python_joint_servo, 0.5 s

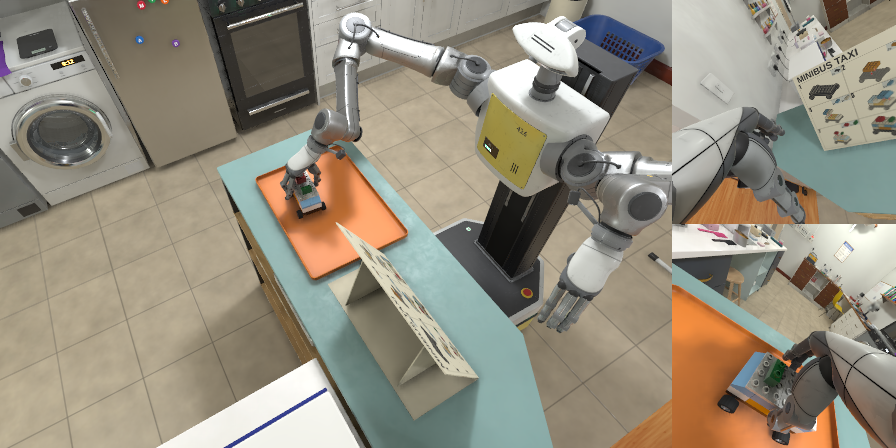R joints 91 71 -98 118 54 -59 86, 679 -253 74, 0 -1 -100, 100 -7 0, 75, tips 12 9 134, 25 110 136, 6 90 135, -11 43 70. L joints 53 131 -32 139 97 -66 67, 423 460 290, 0 0 -100, -91 -42 0, 104, tips 9 10 133, 25 -112 135, 6 -113 135, -11 -113 131. Torso joints 609. Base. Camera 977 633 1089, -25 -55 -79, -88 47 -5
right.servo_j([1.580, 1.233, -1.710, 2.053, 0.940, -1.021, 1.492])
right.gripper.move(0.075)
right.move_thumb(0.012, 0.009, 0.134)
right.move_index(0.025, 0.110, 0.136)
right.move_middle(0.006, 0.090, 0.135)
right.move_ring(-0.011, 0.043, 0.070)
left.servo_j([0.917, 2.290, -0.559, 2.426, 1.696, -1.154, 1.172])
left.gripper.move(0.104)
left.move_thumb(0.009, 0.010, 0.133)
left.move_index(0.025, -0.112, 0.135)
left.move_middle(0.006, -0.113, 0.135)
left.move_ring(-0.011, -0.113, 0.131)
torso.move(0.609)
base.move(0.000, 0.000, 0.000)

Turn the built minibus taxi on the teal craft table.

right.servo_j([1.573, 1.233, -1.711, 2.053, 0.939, -1.015, 1.496])
right.gripper.move(0.062)
right.move_thumb(0.012, 0.021, 0.133)
right.move_index(0.025, 0.106, 0.137)
right.move_middle(0.006, 0.082, 0.134)
right.move_ring(-0.011, 0.043, 0.069)
left.servo_j([0.916, 2.288, -0.556, 2.425, 1.697, -1.157, 1.172])
